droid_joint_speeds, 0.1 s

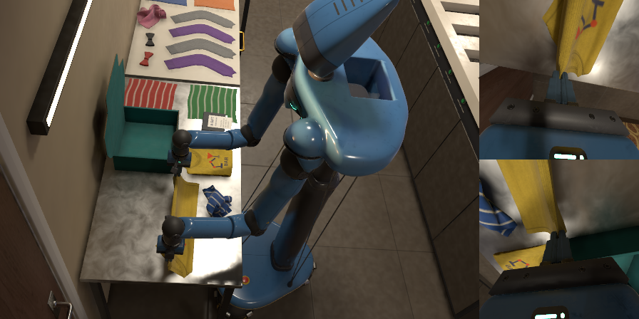R joints -23 9 103 -1 -110 113, 461 -58 109, 5 0 -100, 100 0 5, 4. L joints 17 7 106 1 -110 73, 465 328 108, 5 1 -100, -100 0 -5, 4. Torso joints 733. Base. Camera 417 1044 1653, -11 -61 -79, -99 1 13

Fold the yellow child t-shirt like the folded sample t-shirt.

[0.06, 0.21, -0.44, 0.04, 0.07, -0.05, 0.99, -0.06, 0.22, -0.44, -0.03, 0.06, 0.05, 1.00, 0.000, 0.000, 0.000, 0.00]
